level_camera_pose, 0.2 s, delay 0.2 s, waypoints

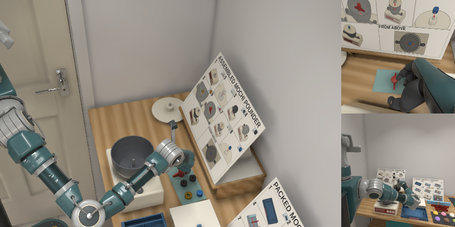R 56 1303 1048, -35 80 49, 94 32 14, 28, tips 15 15 124, 15 73 125, 6 43 74, -10 40 66, -21 39 60. Base. Camera 1449, 2 71 70, 100 -3 0
R514826512465580549594532514028t500500500i500500500m500500500r500500500l500500500 B500500500

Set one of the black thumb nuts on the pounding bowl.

R518842507488584552597522487001t501523496i502480495m500501497r500500498l500501497
